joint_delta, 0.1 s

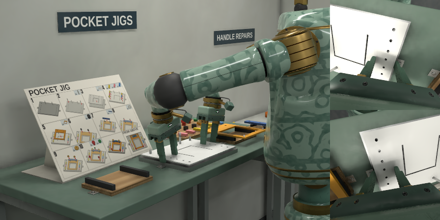R joints 77 53 -98 124 88 -79 118, 373 -176 32, 8 18 -98, 35 92 19, 51. L joints 78 21 -92 90 106 -86 73, 453 32 32, -7 -19 -98, 35 92 -20, 51. Torso joints 360. Base. Camera -40 1518 479, 31 -93 -19, -95 -32 -2

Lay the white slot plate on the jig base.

R499503502502497505497499 L497501502500502504496499 B500500500
